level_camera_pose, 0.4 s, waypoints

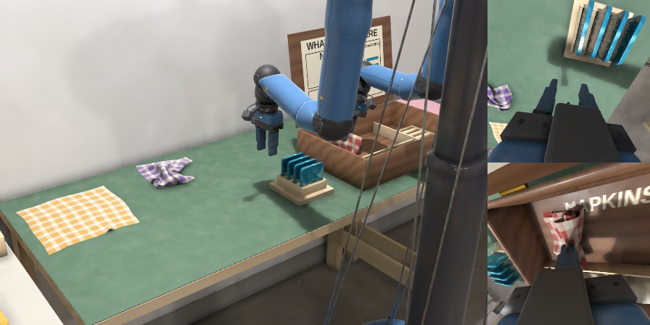R 344 788 1907, -24 96 -17, 77 29 56, 2. L 63 726 1658, 0 100 0, 60 0 -80, 44. Base. Camera 1678, 0 42 91, 100 1 0
R586697727476596483577529556002 L516681664500600500560500420044 B500500500

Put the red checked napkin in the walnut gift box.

R592704731462588472571547552003
